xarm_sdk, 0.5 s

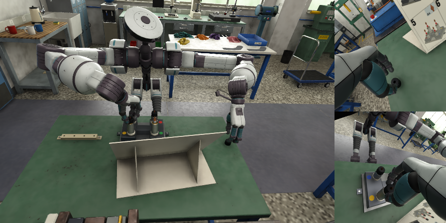R 697 -64 148, 1 -2 -100, -80 60 -2, 23, tips 21 37 153, 34 81 154, 9 81 154. L 727 454 63, 0 0 -100, -100 0 0, 39, tips 22 -28 153, 33 -87 155, 9 -88 155. Base. Camera 1422 32 717, -81 9 -58, 7 100 6
right.set_servo_cartesian([696.7, -63.9, 148.0, -178.9, -0.8, -126.7])
right.set_gripper_position(164)
right.move_thumb(21.2, 37.4, 152.8)
right.move_index(34.2, 80.7, 154.1)
right.move_middle(8.9, 80.8, 153.9)
left.set_servo_cartesian([726.8, 453.7, 63.5, -180.0, -0.1, -89.8])
left.set_gripper_position(279)
left.move_thumb(22.1, -28.3, 152.7)
left.move_index(33.3, -87.5, 154.5)
left.move_middle(8.9, -88.2, 154.8)
base.move(0.0, 0.0, 0.0)

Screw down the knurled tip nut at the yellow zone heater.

right.set_servo_cartesian([694.2, -64.7, 147.5, -179.8, 0.1, -185.2])
right.set_gripper_position(59)
right.move_thumb(23.2, 51.9, 149.1)
right.move_index(32.6, 72.3, 151.8)
right.move_middle(8.7, 73.5, 151.2)
left.set_servo_cartesian([726.8, 454.1, 63.6, -180.0, -0.1, -89.8])
left.set_gripper_position(278)
left.move_thumb(21.9, -28.2, 152.7)
left.move_middle(8.2, -88.8, 154.1)
base.move(-0.1, 0.2, 0.0)
